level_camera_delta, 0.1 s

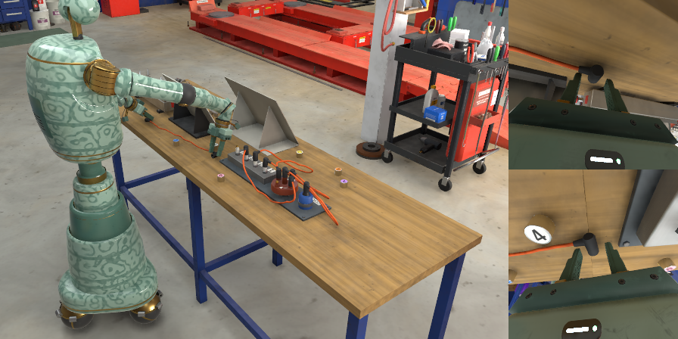R -180 1009 1999, -25 94 -25, 72 1 -69, 43. L -566 1011 2422, 49 71 51, -71 -1 71, 43. Base. Camera 1038, 0 48 88, 100 0 0

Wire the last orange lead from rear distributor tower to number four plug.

R498512499500500500500 L504509504
